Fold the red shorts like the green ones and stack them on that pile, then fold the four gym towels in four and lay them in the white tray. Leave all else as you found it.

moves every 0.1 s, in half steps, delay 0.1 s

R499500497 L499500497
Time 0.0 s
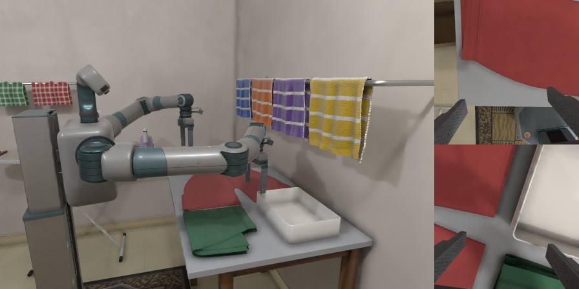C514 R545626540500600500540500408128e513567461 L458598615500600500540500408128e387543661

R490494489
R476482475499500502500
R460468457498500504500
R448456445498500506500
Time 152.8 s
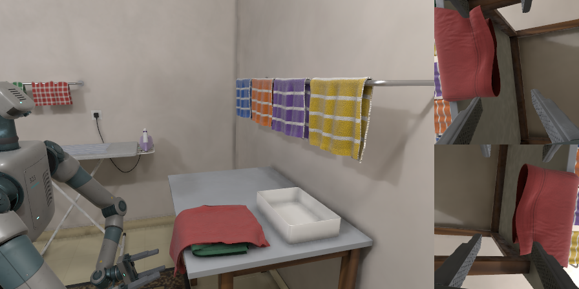C514 R449695469590475534476403491080e416665382 L440695504596474512526597503079e367667566

hold
R502506501505500489500e485512504 L502506501501502487500e491510492
R506510502508500477500e467526510 L506510501503502477500e478524475
R509516504512500466500e450540520 L508516501506500466500e468538458
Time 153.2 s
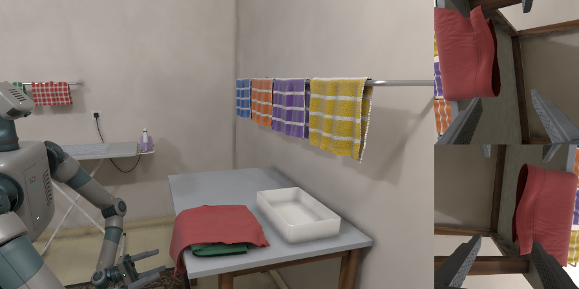C514 R449695469590471534473404489080e415665382 L440695504595471511529596503079e367668566

R512518503515500461500e439548530 L512518503507500459500e467544440
R512520503516500457500e432550547 L512520503506500455500e470548424
R512522503516500457500e433548560 L511522505506500455500e477544412
R510522502514500462500e439540572 L507520503507500459500e486538407
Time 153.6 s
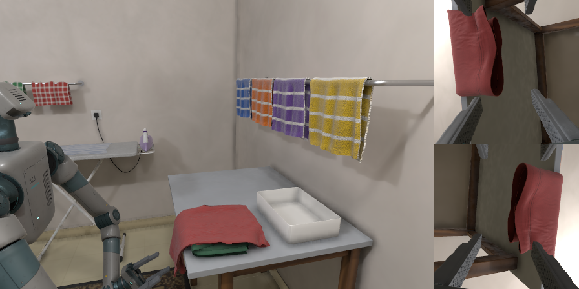C514 R451698470580448530451415481080e405673388 L443698504585448510551586506079e361675556

R508520501512500468500e450532572 L506520502505500467500e497528411
R504514500 L502514501502500479500e500516439
R500508500504502491500
hold
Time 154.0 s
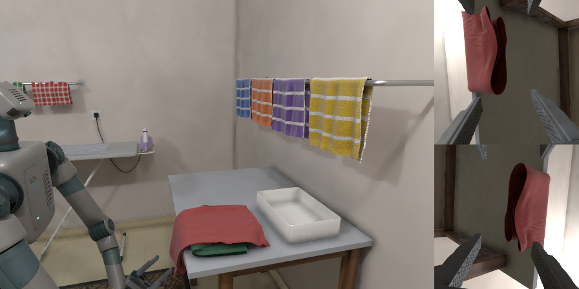C514 R452700470569433527437426476080e396679400 L444700505574433508566574508079e360680541

L500502500500500500500
hold
hold
hold
R502488501500500500504e505498478 L500488500500500500505
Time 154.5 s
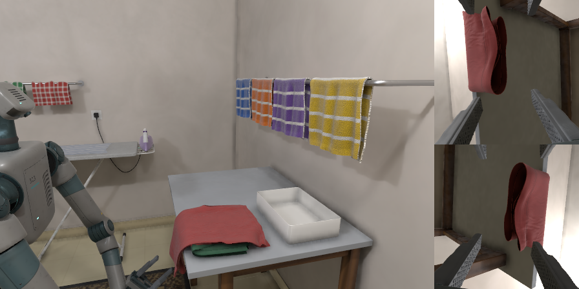C514 R452700470569433526437426476080e395680402 L444700505574433508567574508079e360681539

R504474502500498500509e506496461 L502474501501500498511
R506458502 L504458502
R507448503499498497506 L506450501501500498506
R513440506 L510444502
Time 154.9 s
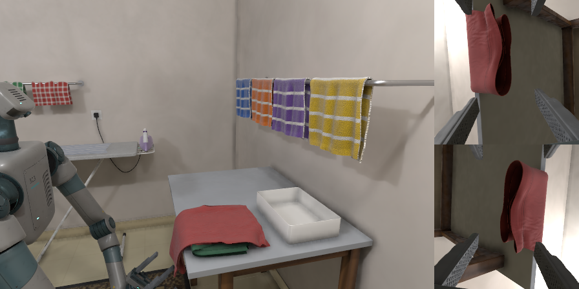C514 R453696470569433526437426476095e396680397 L444696505573433508567574508096e360680543

R518438508499500497505 L514442504501498498504
R520438509501500498500 L517440505
R525440508 L521442507
R528442510 L525444507502500496500
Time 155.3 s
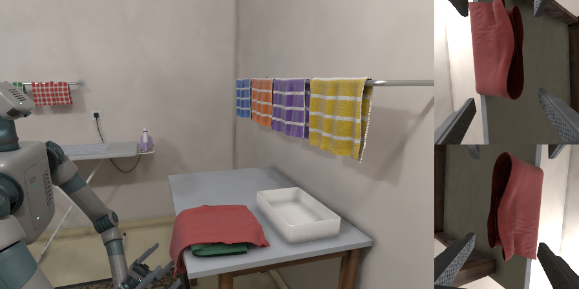C514 R456685471569432526437426476100e401676391 L447685505573432509567574508100e361677551

R535448511501500498500 L531448509
R539452510502500496500 L535454509
R539458510 L539458510
R537464509 L537466509501500498500
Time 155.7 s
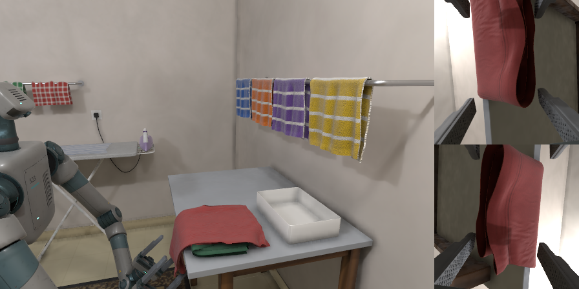C514 R462676473568432526436427476100e406673388 L452676507572431509568573509100e364674556

R534472508501498498492 L534474508501500498492
L522484505
R508494501500500500484 L508494501501502498480
R498502499 L498502499
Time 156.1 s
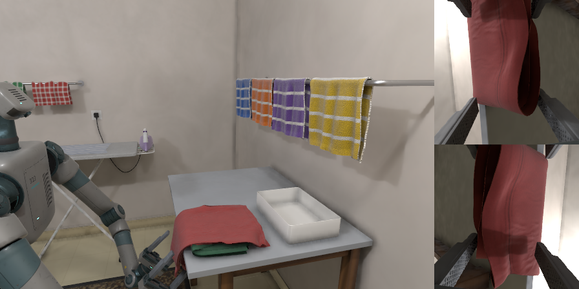C514 R468671474567431526435428475081e410671388 L458672508572431508569572509080e368671558

R494504498500500500486 L494506499500500500486
R493506497 L494508499
R492508499500500500490 L494508499500500500490
R492508499500500500490 L494508498500500500490
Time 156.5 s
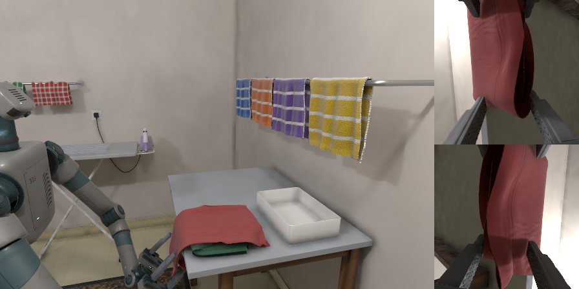C514 R467672474568431526436428475056e409671388 L457673508572431508569572509056e367671558

R492508499500500500490 L494508498500500500490
R493508497501500498490 L494508498498500499490
R490508498501500498490 L494506498500500500490
R490508498500500500490 L494506498500500500490
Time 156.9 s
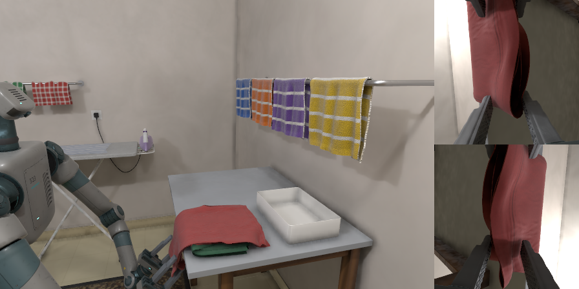C514 R466673474568431526436428475046e409671388 L457674508572431508569572509046e367672557

R490508498500500500490 L494506499500500500490
R493508497500500500490 L494508499500500500490
R493506497500500500490 L494506498500500500490
R494506498 L494506498500500500490
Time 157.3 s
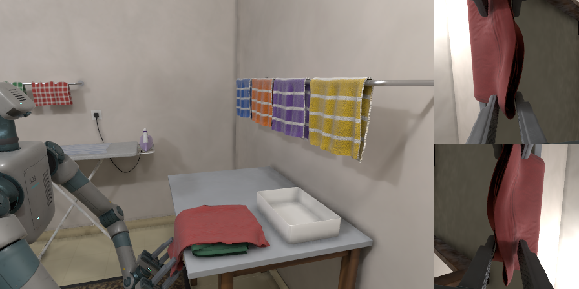C514 R465674473567431526435428475036e408672388 L456675508572431508569572509022e366672557

R494506499500500500490 L494506498500500500490
R496504498498500499490 L496504500500500500492
R497502501500500500490 L498502499500500500494
R498502499500500500492 L500502500500500500495
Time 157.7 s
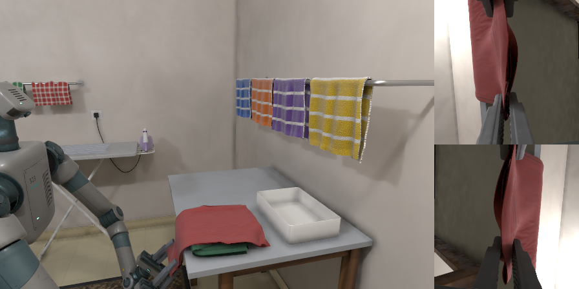C514 R464675473567431526435428475016e407672388 L455675507572431508569572509008e366673556

R500502500500500500492 L500502500
R498502499500500500495
hold
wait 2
R494508498e504496500 L492508499e503496503
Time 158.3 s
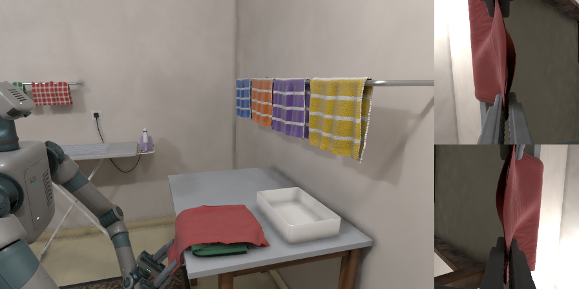C514 R464675473567431526436428475007e407672388 L455675507572431508569572509007e366673556

R488516497498502504500 L486514496498500504500
R480522496498502506500 L478520495499500506500
R475526493497500507500 L475524493499500508500
R471528492497500507500 L470526494499500508500
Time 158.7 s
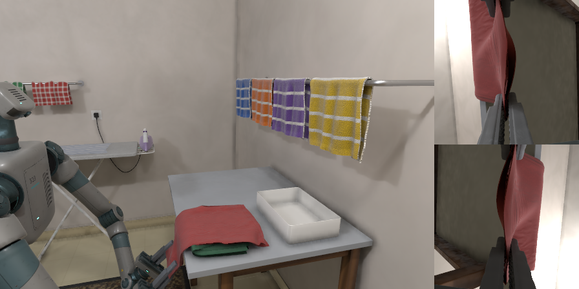C514 R462676473569432526436427476007e407673388 L454677507573432509567573508007e365673556

R467530490497500507500 L466528492499500508500
R463530491497500507500 L465526491499500508500
R461526490496500509500 L463524491498500510500
R460524492495500511500 L461522490497500512500
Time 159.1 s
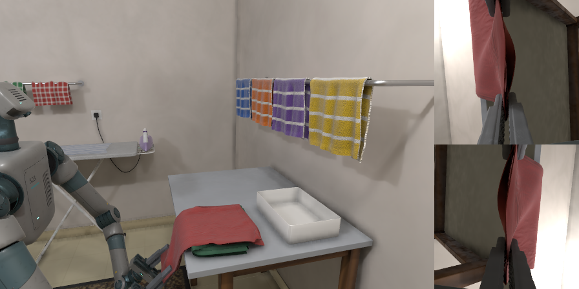C514 R457681472572436527440423477007e403674386 L448681506576436509564577508007e361675557

R458522491494500513500 L461520490499500513500
R459520489494500513500 L461518490499500513500
R459518489495500511500 L461518490499500513500
R461516490495500511500 L463516491497500512500
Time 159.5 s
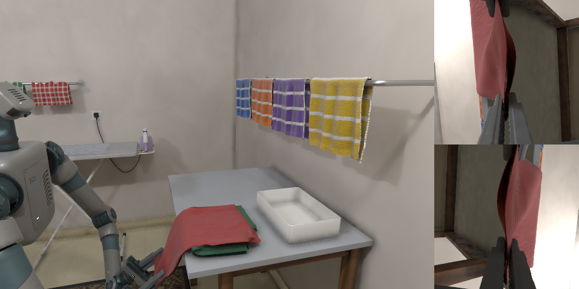C514 R451684470575441529445419479007e399676382 L443684504580441510559581507007e356676559

R465514491495500511500e488500477 L465512491497500512500
R467512490496500509500e492500479 L466510492498500510500
R473508493497500507500 L473506493499500508500
R481506494498500506500 L483506495
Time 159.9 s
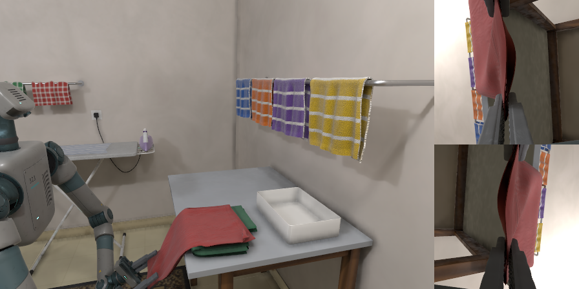C514 R445686469579447530450415481007e396676378 L436687503584447510552585506007e350677561

hold
hold
hold
hold
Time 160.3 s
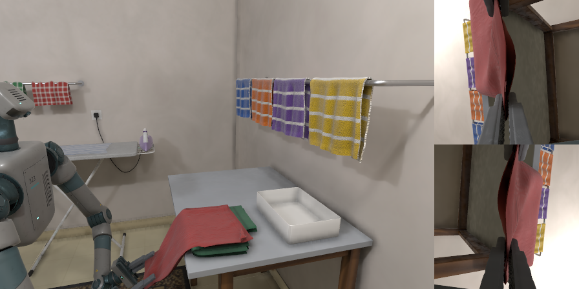C514 R442687468581450531453413483007e395677376 L434687502586450510550586506007e349677561

hold
R496486500497500507500 L496486500501500509500e501488524
R494472499493500517500 L494470499498500519500
R492454499489500526500 L492454499496500529500
R488446497488500532500 L488446497495500533500
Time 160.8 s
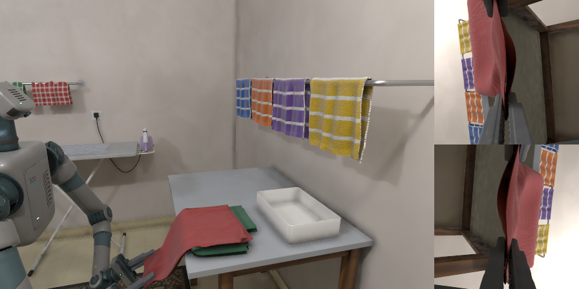C514 R442685468583454531456411484007e395676374 L433685502588454511546589506007e349676564

R488438497488500534500 L488440497496500535500
R486438496488498534500e510478456 L486438496496502535500e487476545
R488444497487498529500 L488442497497502533500
R488454497489498526500 L488452497497502527500
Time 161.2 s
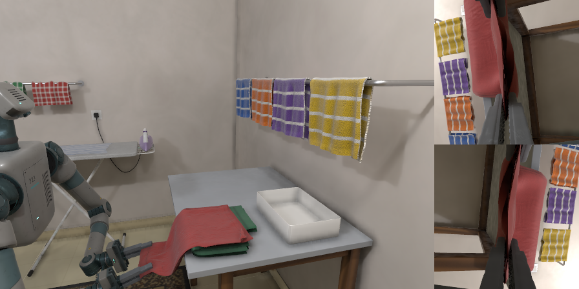C514 R440674468591476534477403491007e395673365 L431674502596476512524597503007e345672572

R492470499 L493470497497500516500
R494484499497500507500 L496486498499500508500
hold
hold
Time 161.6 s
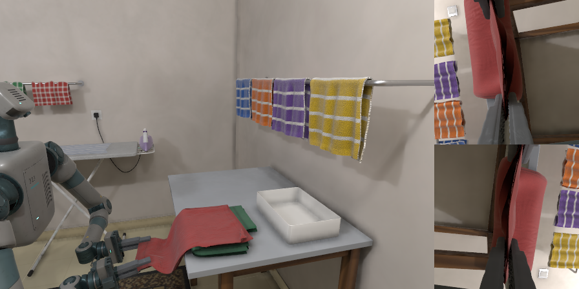C514 R439669467593486535487401495007e396671362 L430669501598486511514599502007e344671575

R500502500
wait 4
R500502500
hold
hold
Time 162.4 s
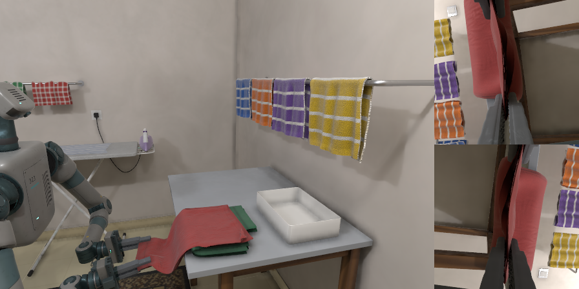C514 R439669468593486535487401495007e396671362 L431669501598486511514599502007e344671575

R498500499 L498500499
R498492499e504488500 L498492499e504490502
R498482499e504478500 L498482499e504478502
R498470499e504464500 L497468501e504464502
R498460499e502456501 L497458501e502456501
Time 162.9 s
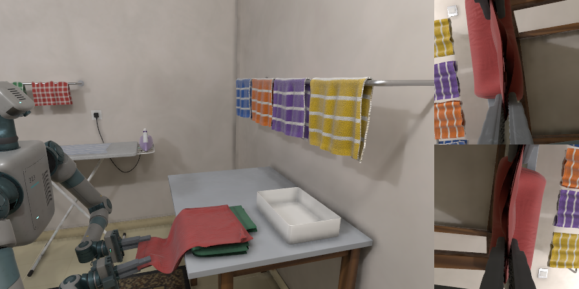C514 R439668468592486535487401495007e396670362 L430667501598486511514599502007e345669575

R498448499e503450499 L497448501e502450501
R500438500e503446499 L498438499e502448501
R500440500e503446499 L500440500e502446501
R498444499e503446499 L500446500e502446501
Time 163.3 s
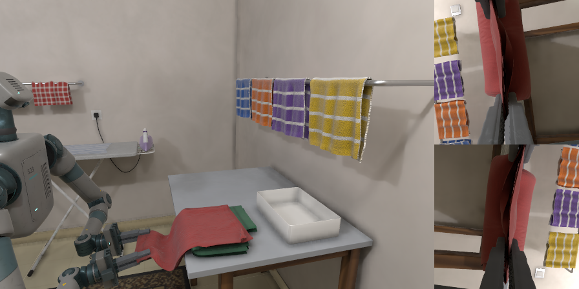C514 R439659468593486535487401495007e397662362 L430659501598486511513599502007e345662576

R498450499e503446499 L500450500e502446501
R498450499e502446501 L498450499e502446501
R498448499e502446501 L498448499e502446501
R498450499e502446501 L498450499e502446501
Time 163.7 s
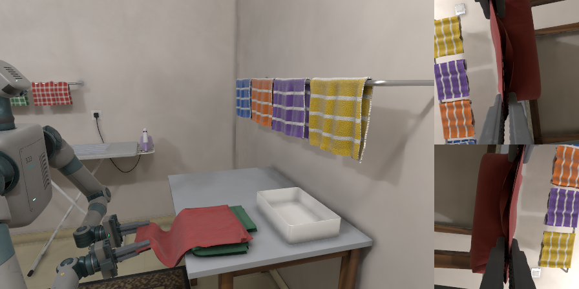C514 R439650468593486535487401495007e397653362 L430649501598486511513599502007e345653576

R498448499e502446501 L498448499e502446501
R498446499e502446501 L498448499e502446501
R498448499e502446501 L498448499e502446501
R498448499e502446501 L498448499e502446501
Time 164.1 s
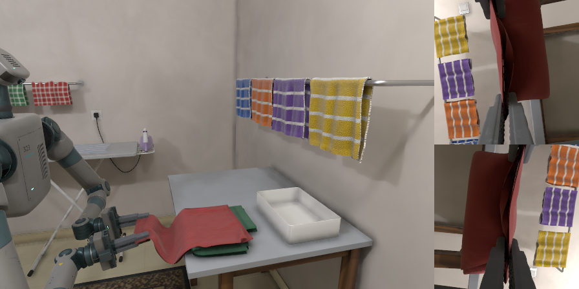C514 R439640468593486535487401495007e397644362 L430640501598486511513599502007e345643576

R498450499e502446501 L498450499e502446501
R498450499e502446501 L498450499e502446501
R498448499e502446501 L497448501e502446501
R498448499e502446501 L497448501e502446501
